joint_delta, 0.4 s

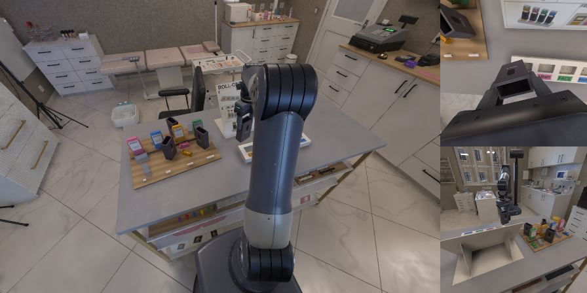R joints 19 36 68 0 77 -41, 540 -167 1087, 0 1 -100, 37 -93 -1, 66. Torso joints 551. Base. Head -18 48. Camera 16 128 1575, 64 -21 -74, -32 -95 0

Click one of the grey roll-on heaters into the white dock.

R608560444499493551490 B500500500
